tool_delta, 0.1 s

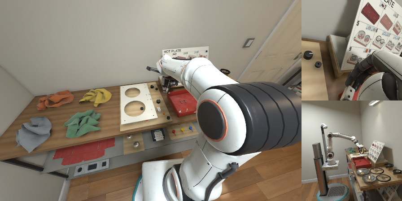R 122 493 619, -1 100 2, 49 -1 87, 29, tips 22 40 176, 34 91 178, 9 91 178, -14 59 81, -31 58 73. Base. Head -5 45. Camera 621, 0 71 71, 100 0 0

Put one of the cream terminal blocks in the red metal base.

R449512499500498530485t502531490i498485496m499486494r499502499l500500499 B500500500 E500499
